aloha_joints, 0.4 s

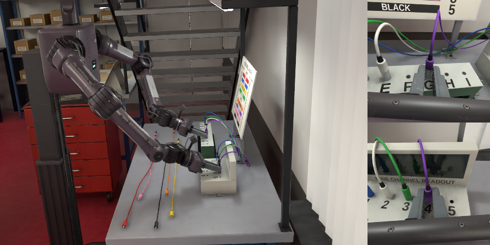R joints 54 44 -111 72 29 -21 87, 646 -250 933, 89 15 -42, 17 -99 0, 12. L joints 59 29 -122 80 39 -44 83, 607 87 956, 91 -16 -38, -17 -98 -1, 12. Torso joints 918. Base. Camera 549 -1728 1630, -2 95 -32, 100 0 -5
[1.027, 0.499, -2.133, 1.394, 0.681, -0.764, 1.455, 0.11, 0.934, 0.765, -1.934, 1.248, 0.514, -0.363, 1.511, 0.11, 0.918, 0.000, 0.000, 0.000]

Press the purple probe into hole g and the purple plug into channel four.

[1.018, 0.489, -2.134, 1.372, 0.690, -0.756, 1.456, 0.25, 0.924, 0.754, -1.933, 1.230, 0.527, -0.357, 1.510, 0.25, 0.918, 0.000, 0.000, 0.000]
